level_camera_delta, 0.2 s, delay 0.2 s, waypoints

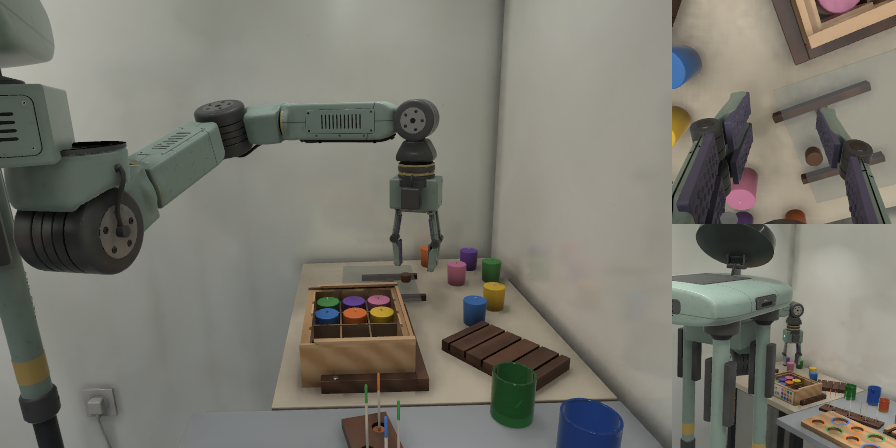R 135 286 803, 0 100 -1, -93 0 38, 51. Base. Camera 386, -1 26 97, 100 4 0

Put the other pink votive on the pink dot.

R576504580501496500500 B500500500
